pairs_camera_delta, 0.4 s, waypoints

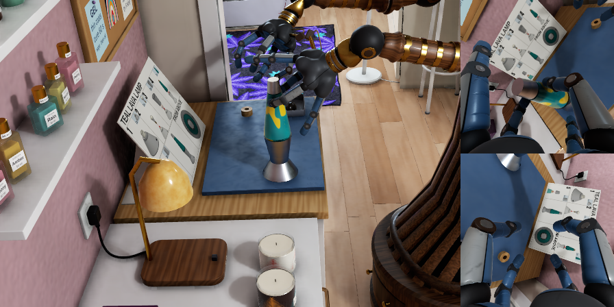R 79 -251 1892, -52 85 -5, -84 -50 18, 94, tips 0 -57 178, 57 0 179, 0 57 179, -57 0 178. L 124 -152 1622, -72 40 57, 33 -52 79, 41, tips 0 28 178, 122 0 175, 1 -33 179, -122 0 175. Base. Camera 993, -10 -84 -53

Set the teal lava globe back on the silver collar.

R: position x=+0 y=+0 z=+0 thumb thumb_x=+0 thumb_y=-1 thumb_z=+0 index index_x=+0 index_y=+0 index_z=+0 middle middle_x=+0 middle_y=+0 middle_z=+0 ring ring_x=+0 ring_y=+0 ring_z=+0 | L: position x=+6 y=-4 z=-5 rotation rx=+0.0 ry=+0.1 rz=+0.0 grip=+26 thumb thumb_x=+0 thumb_y=+15 thumb_z=+0 index index_x=+16 index_y=+0 index_z=-11 middle middle_x=-1 middle_y=-13 middle_z=-1 ring ring_x=-16 ring_y=+0 ring_z=-11 | base forward=+0 left=+0 turn_left=+0.0
